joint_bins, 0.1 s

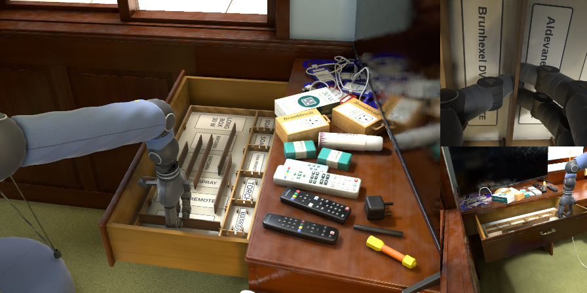R joints 103 49 -123 106 -60 3 72, 738 -326 729, 4 9 -100, 29 95 10, 0, tips 0 -9 176, 15 10 178, -15 10 178. Torso joints 594. Base. Camera 808 -1457 1823, 4 79 -61, 99 -10 -7

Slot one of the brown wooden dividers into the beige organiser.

127 128 128 128 128 127 128 0 128 128 128 128 128 128 128 128 128 128 128 128 128
